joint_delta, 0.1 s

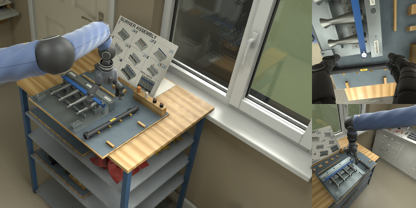R joints 34 119 -54 100 -70 21 144, 336 -912 1011, 1 1 -100, 49 -87 0, 135, tips 0 -79 177, 15 78 178, -15 77 178. Torso joints 669. Base. Camera -1074 -880 2131, 77 -15 -62, -10 -99 12

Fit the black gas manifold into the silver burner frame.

R495509491499516509411484t500506500i500488500m500488500
